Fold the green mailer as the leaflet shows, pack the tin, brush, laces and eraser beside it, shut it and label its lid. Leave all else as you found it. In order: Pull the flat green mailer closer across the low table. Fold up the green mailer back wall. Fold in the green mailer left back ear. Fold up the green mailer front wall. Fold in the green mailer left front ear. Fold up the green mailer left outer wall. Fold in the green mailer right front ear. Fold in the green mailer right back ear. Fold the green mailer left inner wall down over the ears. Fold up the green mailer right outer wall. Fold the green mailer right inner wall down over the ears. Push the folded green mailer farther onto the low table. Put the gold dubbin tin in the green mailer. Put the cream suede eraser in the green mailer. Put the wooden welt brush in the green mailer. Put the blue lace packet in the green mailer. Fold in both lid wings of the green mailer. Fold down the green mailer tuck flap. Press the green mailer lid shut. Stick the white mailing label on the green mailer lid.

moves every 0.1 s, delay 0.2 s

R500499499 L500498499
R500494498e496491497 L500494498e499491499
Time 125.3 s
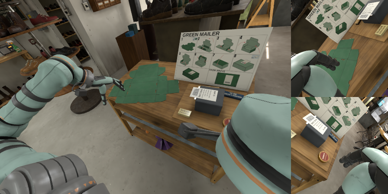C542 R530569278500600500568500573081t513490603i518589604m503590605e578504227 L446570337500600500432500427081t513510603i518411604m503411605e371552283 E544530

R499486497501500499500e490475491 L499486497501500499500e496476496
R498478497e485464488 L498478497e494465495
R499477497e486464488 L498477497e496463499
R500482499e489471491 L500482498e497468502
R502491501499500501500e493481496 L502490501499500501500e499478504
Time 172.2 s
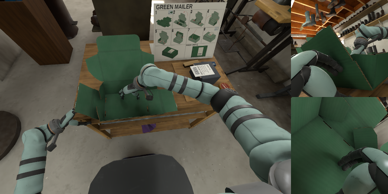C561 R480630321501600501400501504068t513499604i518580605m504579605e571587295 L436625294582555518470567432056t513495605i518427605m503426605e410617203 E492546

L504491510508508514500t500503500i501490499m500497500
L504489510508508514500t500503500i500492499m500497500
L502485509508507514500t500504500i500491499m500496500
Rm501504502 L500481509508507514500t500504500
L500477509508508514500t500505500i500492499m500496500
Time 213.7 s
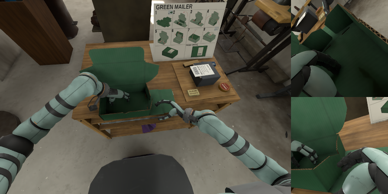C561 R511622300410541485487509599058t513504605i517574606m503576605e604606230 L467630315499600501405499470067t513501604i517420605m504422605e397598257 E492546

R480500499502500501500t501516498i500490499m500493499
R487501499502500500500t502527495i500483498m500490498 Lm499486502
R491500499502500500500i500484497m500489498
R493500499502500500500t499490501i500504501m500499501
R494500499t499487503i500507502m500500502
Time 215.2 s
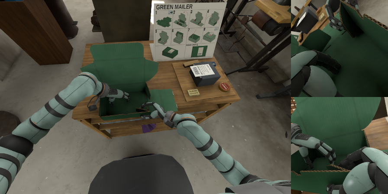C561 R497623298410541489487500599024t513525603i517559605m503562605e590615227 L467630315499600501405500470067t513501604i517420605m504421606e397598257 E492546

R524495504t499490501i500505500m500502501 Lm499484500
R524495504t500491501i501506500m500504501
R523495503t500493500i501506500 Lm499483500
R523495503t500495500i500504500m500504500
R523495503500500501500t500495500i500503500m500504500
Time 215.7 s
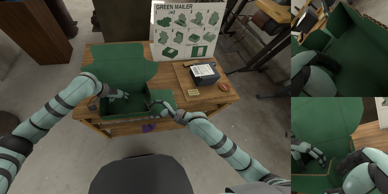C561 R509620299410541488487500599040t513514604i518566605m503565606e603607229 L467630315499600501405499470067t513501604i517420605m504421605e397598257 E492546

R523496502501501502500t500496500i500503500m500504500 Lm499483499
R522499499502502503500t500496500i500504500m500504500
R518502493504503506500t500496500m500504500
R511506487506505510500t500496500i500504500m500504500
R512512485507508511500t500496500i500504500m500504500 Lm499482500
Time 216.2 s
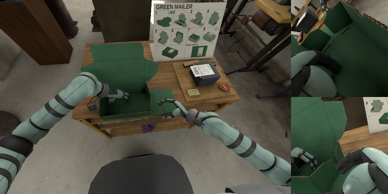C561 R521619298407535493491494599053t512507604i518572605m503572605e616594229 L467630315499600501405499470068t513501604i517420605m504421605e397598257 E492546

R513514484507509512500t500496500m500503500
R511512482508508513500t500496500i500504500m500504500
R508512481509507514500t500497500
R507512481508507514500t500496500i500504500m500504500
R507511482507507513500i500502500
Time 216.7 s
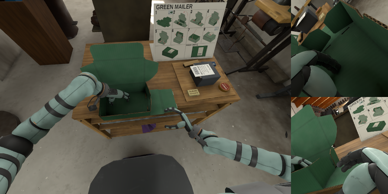C561 R526626288401512512509479597064t512502605i518578605m503577606e621587233 L467630315499600501405499470068t513501604i517420605m504421605e397598257 E492546

R505508487506506509500
R502504494503503504500
hold
hold
hold
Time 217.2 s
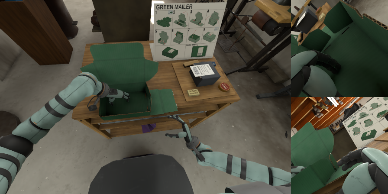C561 R528629284402501519518474595068t512499604i518579605m503580606e617593227 L467630315499600501405499470068t513501604i517420605m504421605e397598257 E492546

R496509501 Lm498483500
R492520502
R490526506500499500500
R488524511
R490514518
R494503523500500499500
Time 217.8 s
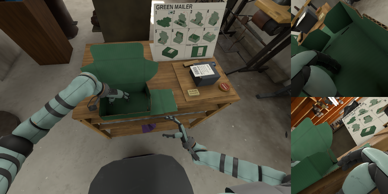C561 R524638286402500518517474595068t512499604i518579605m503580606e610601231 L467630315499600501405499470068t513501604i517420605m503421605e397598257 E492546

R498493521504497495500
R500486515508494491500 Lm499483500
R501483511510493489500 Lm499484501
R501484509512492489500t500501500i500499500
R501486509512492489500i500501500m500500499
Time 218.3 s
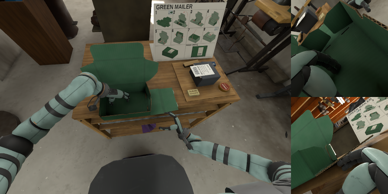C561 R522637295401508512509465593068t512499604i518579605m503580606e611599239 L467630315499600501404499470068t513501604i517420605m503421605e397598257 E492546

R500488509512492488500t500502500i501501500m500498500
R499489509512492488500t500505501i501499500
R497489509512492489500t501510501i501495500m500497500
R496489510512492489500t501515500i500492500m500495500 Lm499483500
R496490510512492488500i500494500m500495500
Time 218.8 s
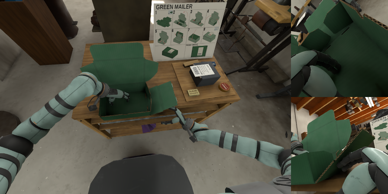C561 R522631299404528502485445582061t512502605i517573606m503578605e616591248 L467630315499600501405499470067t513501604i517420605m503421605e397598257 E492546

R495490510512492488500t500495499i501507500m500499500
R494490510511492489500t499492500i501509500m500499500
R494491510511492489500t499491500i501513499m500502500 Lm499482500
R494491509512492488500t500497500i501509499m500501500
R494492508512492488500t500497500i501511499m500502500
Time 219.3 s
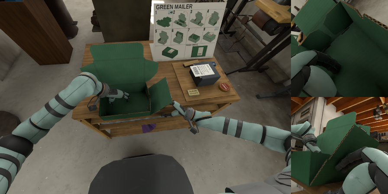C561 R519626305414551496458434563054t513506605i517571606m503574605e617582259 L467630315499600501405499470067t513501604i517420605m503421605e397598257 E492546

R494492509512492488500t500496500i501510499m500503500
R494491509511492488500i501509499
R494489509511492488500t500496500i501508499m500504500
R495485508511492489500t500496500i501507499m500504500
R497481508511492489500t500496500i501507499m500504500
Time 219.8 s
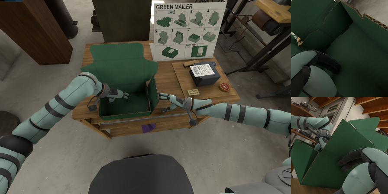C561 R517623309427568498437434542065t513502605i518581605m503577605e616572270 L467630315499600501405499470067t513501604i517420605m503421605e397598257 E492546

R498478509511492489500t500496500i500507499m500504500
R498477509511492489500t500496500i500506499m500504500
R493477508510492490500
R486479508509491492500
R478492506505490495500i500501500
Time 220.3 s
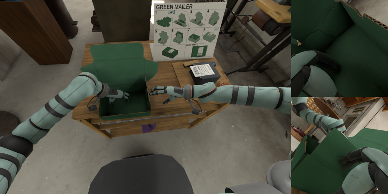C561 R514611314444583505419444515080t512494605i518589604m503584605e614554280 L467630314499600501405499470067t513501604i517420605m503421605e397598257 E492546

R473504505501491498500i500499500
R481505503500494500500
R493502501500498500500i500499500 Lm499482500
Ri500498501m500502500
Ri500497501
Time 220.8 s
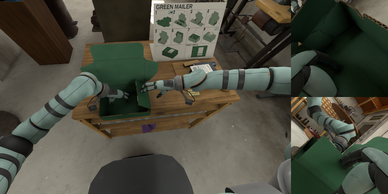C561 R506610316447585502415447502079t512494605i518588604m503583605e606552289 L467630314499600501405499470068t513501604i517420605m504421605e397598257 E492546

Rm500503500
R499501500t500502500i500497500m500499500
R494507502500498499500t500503501i500498501
R488512503500496498500t500511502i499492502m500495500
R488513504500496498500t501521501i499486502m500492500
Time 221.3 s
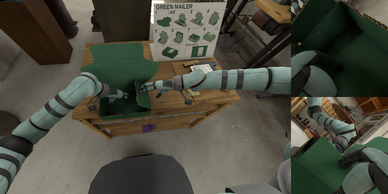C561 R504612316447585501415447501075t513496605i518585605m503583605e605553291 L467630315499600501405499470068t513501604i517420605m503421605e397598257 E492546

R491511504500496498500t501522500i499485501m500492500
R494510503500497496500t501522498i499484500m500492500
R495509502500498495500t501515497i500487499m500494499
R494509501501498494500t500511498i500490499m500495500
R493510500502498492500t499503499i500497499m500499500
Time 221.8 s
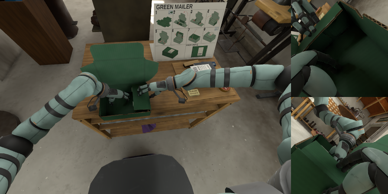C561 R500617317452588498412452496043t514516606i517570607m503572605e598553296 L467630315499600501405499470067t513501604i517420605m503421605e397598257 E492546

R494513500503497490500t499496500i500502500m500502501
R495513499505496488500t499493500i500506500m500504501
R497511498507496488500t500495500i500506500m500504500 Lm500488500
R500509498507497488500t501506499i500494499m500494500 Lm500493500
R502507498506499489500t500507499i500491499m500492499 Lt500495501i500504501m500501501
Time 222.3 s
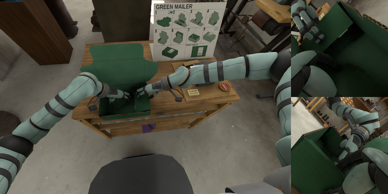C561 R499622317468595502406468488051t513509605i517574606m503573606e589544302 L467630314499600501405500470073t513501604i517420605m503410604e397598256 E492546

R502505499506501490500 Lt501488501i500509502m500509502
R502505499505501490500t500505499i500494499m500495499 Lt501480500i500513501m500513501
R502505500505501490500t500505499m500496500 Lt501476498i500516500m500514501
R502504500505502490500i501495500m500496500 Lt501481498i500515500
R501503500504502490500t500503500i501495500m500496500 Lt501492500i501509501m501513501
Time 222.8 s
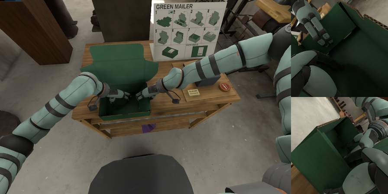C561 R500626317487598512402488485037t513516604i517567605m503566604e577533306 L468630314499600500405499470063t513493605i517423605m503412605e397598257 E492546

R501502500t500503500m500496500 Lt500506501i501505501m501511501
R501501500501500498500t500504500i500495500m500496500 Lt499518501i501501500m501512501
R502501500500500501500t500506499i500494499m500496500 Lt499526500i502496500m500506501
R502500500499499503500t500506499i500494499m500495500 Lt499528498m500506501
R503500500499498507500t500507498i500493499m500495499 Lt499525497i502495500
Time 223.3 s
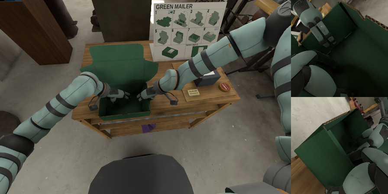C561 R501628317497598518401499487027t513522604i518561605m503561605e571528307 L468630314499600500405499470049t513484605i517424605m504419605e397598257 E492546

R504499501499498509500t500507498i500493499m500495499 Lt500506499i502495500
R506499501500499510500t501508498i500493499m500495499 Lt500496501m500509501
R506499501501499510500t501508498i499491498m501494498 Lt500493501i502496499m499510501
R505499500501498508500t500508498i499489498m501492498 Lt500495501m499511501
R504499500501499506500t500508498i499488497m500491497 Lt500497500
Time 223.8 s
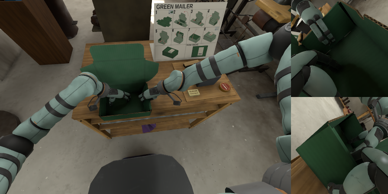C561 R503628317483597516402485484020t513527603i518559605m503559605e586539303 L468630314500600500404500470073t512505604i517421606m504417605e397598256 E492546

R503499500501500504500t501508498i500488497 Lm500509502
R502498501t501510497i500487496m500491497 Li500501500
Rt501510497i500487496m501491497 Lt500499500
Rt501511496i499487496m501491497 Li500502500m500508503
Rt501512496i499487496m500491497 Li499502501
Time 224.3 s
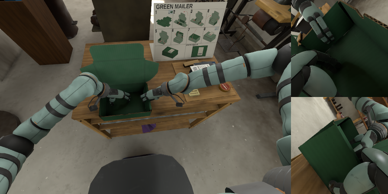C561 R503628317476595517404478483012t513530602i518555605m503555605e590544301 L468631314499600500404499471069t513501604i519418605m503420604e397598256 E492546

R500498500t501513495i499488496 Li499502501
Rt501514494i500488496m500493497 Lm500507503
Rt502516494m501493498 Li499502500m500507503
R500498500502499501500i500489496
R500499500508499501500t501514495i499490497 Li499502500m500506503
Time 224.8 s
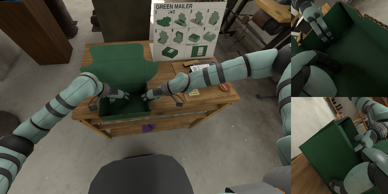C561 R503628317475595518404478483005t513533602i518549604m503550604e590544301 L468630314499600500404499471068t513501604i518419605m503421604e397598257 E492546

R500501500513500502500t500511496i499492497m500495498
R501502499515500504500t500508497i499494498 Li500499500
R501503499516499504500t499507497i499495498m500496498 Lm501506503
R501505499515499503500t499506498
R501507499513500503500i500496499m500497499
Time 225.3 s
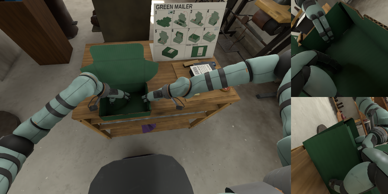C561 R504628317472589535405478478005t515532603i518550604m504550605e595549298 L468630314499600501404500471067t513501604i517421605m503421605e397598257 E492546

R501509499508499502500t499506498
R501511499
R501511499
R501511499t499506499
hold
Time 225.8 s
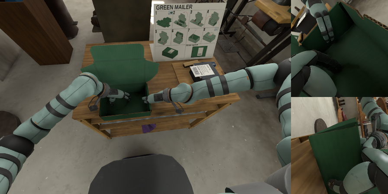C561 R504628318471585545405480476006t515532603i518550604m504550605e596552298 L468631315500600501404500470068t513501604i518420605m503420605e397598257 E492546

Rt499505499i499497499
Rm500498499
hold
L498507499
L498498499e501497505
L497489499498501504500t500497500i500503500m500506500
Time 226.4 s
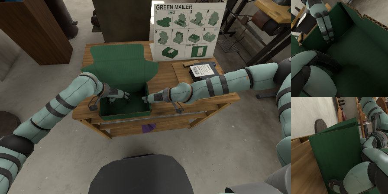C561 R504628318471585544405480476006t515531603i517550604m504550605e596551298 L468630315499600500405499470068t513501604i518420605m503420606e397598257 E492546

L497481500500501503500t500495501m500501499
L498477499502502501500t500490500i500506500m500499498
L498478498504503500500t500499500i500501500m500501499
L497480498504503499500t500497500i500505500m500505500
L497482498503502499500t500501500i500501500m500501500
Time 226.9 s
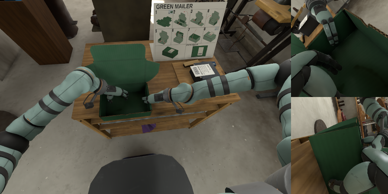C561 R504628317470584544405479475006t514532603i517550604m504550605e597552297 L466620314497600504404499474057t513495605i517425605m504425605e394594259 E492546

R501511500505500501500 L497483499503502499500t500495500i500504500m500500499
L497483499503503499500t500498500m500503500
L495483498504503499500t500497500i500505500m500505500
L492484498504502499500t500497500i500505500m500505500e493498495
L487487497504502499500t500497500i500505500m500505500
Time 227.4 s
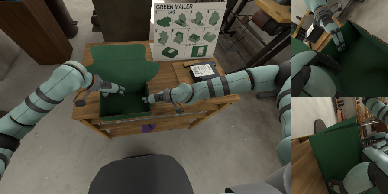C561 R504628317469584545405479476006t514532603i517550604m504550605e597552296 L464612313500599511403502478050t513492605i517430605m504429605e390590259 E492546

L480491496504503499500t500496500i500505500m500505500
L475495495505503498500t500496500i500505500m500505500
L472501495505503498500t500496500i500505500m500505500
L475509496504503499500t500496500i500505500m500505500
L486523497502502500500t500496500m500504500
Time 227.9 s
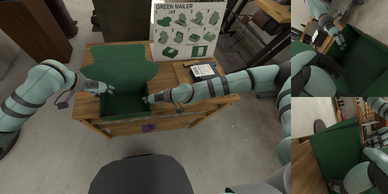C561 R504628317469584545405479476006t514532603i517550604m504550605e597552296 L453608311504598520402507483037t513487605i517438605m504436605e383589249 E492546

R501511500 L496534499t500495500i500504500m500505500e509520484
L500535500499501501500t500495500e512520489
L502530500498501501500t500495500i500504500m500505500
L502522500497502502500t500495500
L501513500498502501500t500496499i500503500m500501500
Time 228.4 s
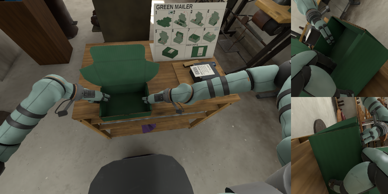C561 R504628317469584545405479476006t514532603i517550604m504550605e597553296 L449624310504598520401507486024t513480605i517443605m504443605e385597241 E492546

L500506500499502497500t500499500i500501500m500501500
L499501500500502493500t500495500i500505500m500505500
L498499500502501492500
L498499499504501492500t500495500i500506500m500505500
L498500499504501494500t500495500i500506500m500505500
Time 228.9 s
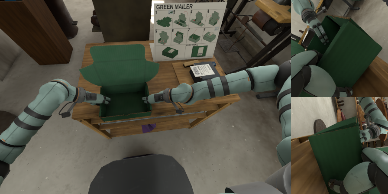C561 R504628317469584545405479476006t514532603i517550604m504550605e597553296 L449628310514597520402516490012t513473605i517449606m504449605e387599239 E492546

L499500500504501496500t500495500i500501500m500505500
L500501500509501499500t500495500m500501500
L500502500514501501500t500496499i500505499m500501499
L501502499516501501500t500493497i500509497m500503498
L501502499516500500500t499489495i500511496m500505497
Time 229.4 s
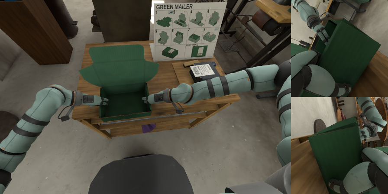C561 R504628317470584545405479476006t514532603i517550604m504550605e597552297 L449628310518593533402521494007t514471605i517451606m504451606e388603232 E492546

L500504499515500501500i499509497m500504498e514515477
L500506499513501502500i499507498e514514480
L500509499508501501500m500502499e509509487
L500511500t499489497i500508497m500503499
L500512501
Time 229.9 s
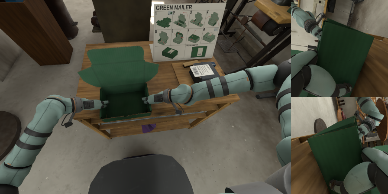C561 R503628318470584546405479476006t513532603i517550604m504550605e596553298 L448628311517584552402520498005t515471604i518453606m504453605e392609225 E492546

hold
hold
hold
Re507521492
Re510527488
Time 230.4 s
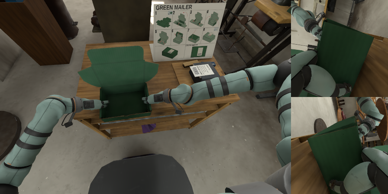C561 R503628318470584546405479476006t513532603i517550604m504550605e596553298 L448629311517585550402521497005t515471605i519453606m503453605e392608226 E492546

Re511529487
Re511529486
Re510529486
Re509529485
Re509530485
